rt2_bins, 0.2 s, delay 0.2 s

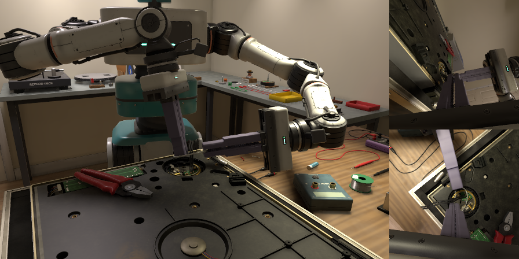R 489 4 162, 17 17 -97, 85 -53 6, 1. L 518 57 172, -13 -98 -14, -20 -11 97, 5. Base. Camera 1041 -98 401, -92 22 -32, 23 97 1

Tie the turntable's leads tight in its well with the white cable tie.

0 129 128 128 128 128 128 255 128 128 128 128 128 127 254 128 128 128
